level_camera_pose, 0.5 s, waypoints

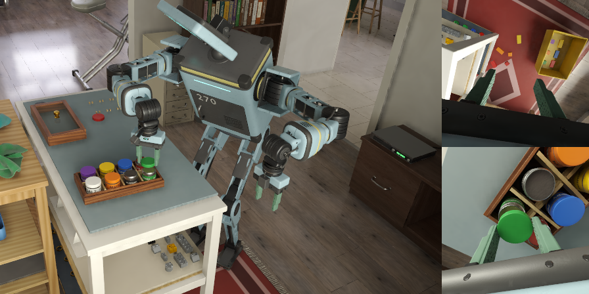R -174 967 1403, 1 100 0, -98 1 18, 52. L 240 955 1203, 0 100 1, 68 1 -73, 62. Base. Camera 1072, 5 53 84, 100 -9 0
R456742601501600500402501518052 L560739551500600501568501427062 B500500500

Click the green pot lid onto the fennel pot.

R457742599501600499402501518042
